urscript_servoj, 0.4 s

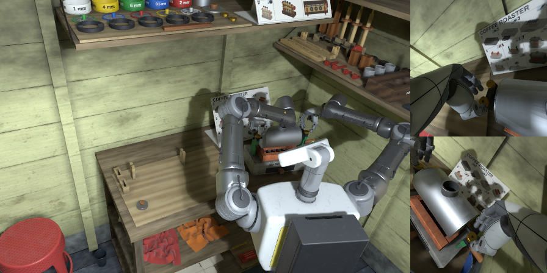R joints 93 76 -86 100 95 -49 17, 722 -315 245, 0 0 -100, 88 47 0, 32, tips 15 27 135, 26 75 136, 7 75 135, -11 43 71. L joints 118 22 -102 85 94 -91 132, 689 -34 247, 1 0 -100, -62 -79 0, 32, tips 15 -26 134, 26 -75 135, 7 -75 135, -11 -43 71. Torso joints 648. Base. Camera -679 480 1202, 81 -14 -58, -12 -99 7
servoj([1.6253, 1.3240, -1.5071, 1.7393, 1.6539, -0.8476, 0.3031]) # right
rq_move(176) # right
set_thumb([0.015, 0.027, 0.135]) # right
set_index([0.026, 0.075, 0.136]) # right
set_middle([0.007, 0.075, 0.135]) # right
set_ring([-0.011, 0.043, 0.071]) # right
servoj([2.0601, 0.3894, -1.7878, 1.4751, 1.6393, -1.5824, 2.2960]) # left
rq_move(176) # left
set_thumb([0.015, -0.026, 0.134]) # left
set_index([0.026, -0.075, 0.135]) # left
set_middle([0.007, -0.075, 0.135]) # left
set_ring([-0.011, -0.043, 0.071]) # left
set_torso([0.648])
set_base([0.000, 0.000, 0.0000])

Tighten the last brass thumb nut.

servoj([1.6100, 1.3284, -1.4775, 1.7210, 1.7439, -0.8547, 0.1491]) # right
rq_move(177) # right
set_thumb([0.014, 0.026, 0.135]) # right
set_index([0.026, 0.074, 0.136]) # right
servoj([2.0623, 0.3468, -1.7897, 1.4097, 1.7125, -1.6515, 2.3931]) # left
set_thumb([0.014, -0.027, 0.134]) # left
set_torso([0.649])
